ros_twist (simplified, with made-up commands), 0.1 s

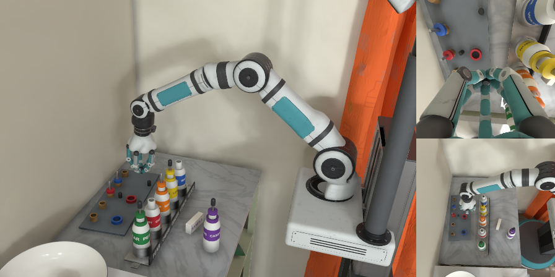R 720 -51 165, 8 -1 -100, -58 81 -6, 10, tips 0 -11 146, 11 -4 146, 8 11 146, -9 11 146, -12 -3 146. Base. Camera 139 1166 995, 23 -85 -46, -96 -28 4

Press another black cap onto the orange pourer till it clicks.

twist: {linear: {x: -0.177, y: 0.099, z: 0.135}, angular: {x: 0.05, y: 0.06, z: 0.00}}
gripper: {position: 0.000}
thumb: {thumb_x: 0.000, thumb_y: 0.000, thumb_z: 0.000}
index: {index_x: 0.000, index_y: 0.000, index_z: 0.000}
middle: {middle_x: 0.000, middle_y: 0.000, middle_z: 0.000}
ring: {ring_x: 0.000, ring_y: 0.000, ring_z: 0.000}
little: {little_x: 0.000, little_y: 0.000, little_z: 0.000}
cmd_vel: {linear: {x: 0.000, y: 0.000}, angular: {z: 0.00}}
